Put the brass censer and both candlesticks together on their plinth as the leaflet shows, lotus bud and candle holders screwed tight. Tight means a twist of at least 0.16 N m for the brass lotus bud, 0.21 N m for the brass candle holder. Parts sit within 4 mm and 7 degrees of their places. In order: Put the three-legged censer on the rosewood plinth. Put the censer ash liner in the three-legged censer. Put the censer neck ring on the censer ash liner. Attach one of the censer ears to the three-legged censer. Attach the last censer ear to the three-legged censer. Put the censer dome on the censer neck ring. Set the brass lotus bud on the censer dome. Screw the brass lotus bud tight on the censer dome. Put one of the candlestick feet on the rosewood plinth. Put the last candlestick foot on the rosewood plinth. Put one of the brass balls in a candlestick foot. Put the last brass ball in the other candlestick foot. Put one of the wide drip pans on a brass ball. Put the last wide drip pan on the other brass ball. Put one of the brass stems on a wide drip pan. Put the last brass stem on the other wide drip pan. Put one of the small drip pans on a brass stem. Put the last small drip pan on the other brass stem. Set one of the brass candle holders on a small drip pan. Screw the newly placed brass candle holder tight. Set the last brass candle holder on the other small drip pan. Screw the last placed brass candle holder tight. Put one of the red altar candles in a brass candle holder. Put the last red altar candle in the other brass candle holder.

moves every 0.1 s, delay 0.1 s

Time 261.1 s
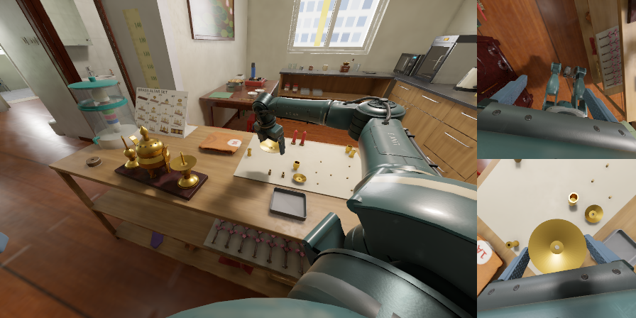C536 R535593399529593524564501423104e578537337 L427544261500600501580499560110e379523213 E463536

B536535500
B537536500
B538537500
B538537500
B539538501
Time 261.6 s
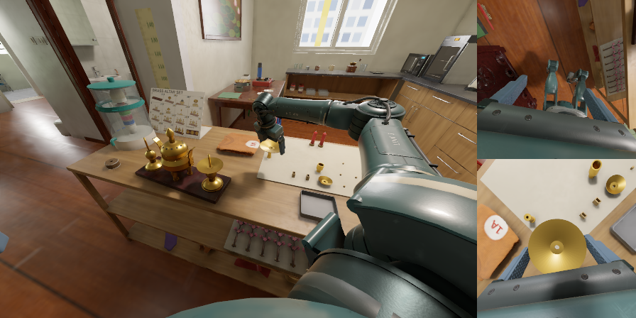C536 R535593399529593524564501423104e578537337 L427544261500600501580499560110e379523213 E463536

B539538501
B538537500
B537536500
B536535500
B535534500
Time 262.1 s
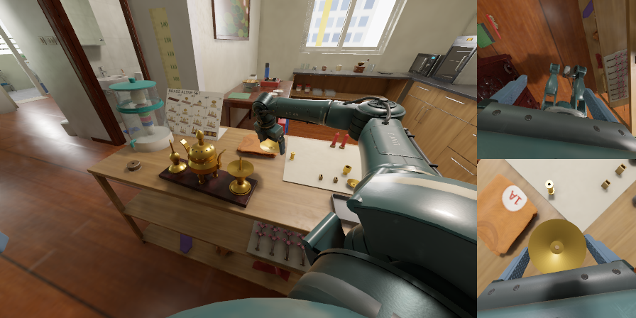C536 R535593399529593524564501423104e578537337 L427544261500600501580499560110e379523213 E463536

B533532500
B531530500
B528527500
B525524500
B522521500
